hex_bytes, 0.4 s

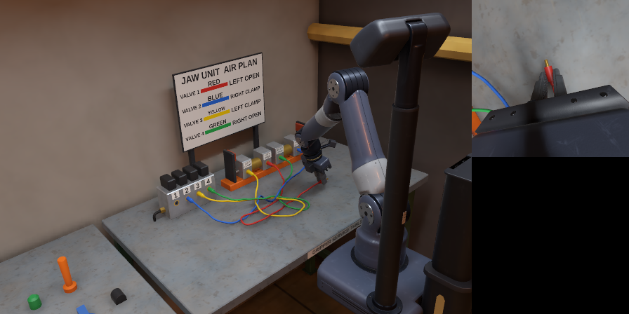R 280 829 1468, 29 94 19, 56 -1 -83, 14. Base. Camera 868, -3 43 90, 100 7 0

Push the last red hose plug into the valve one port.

5D76B84579268054FEFFF800800800
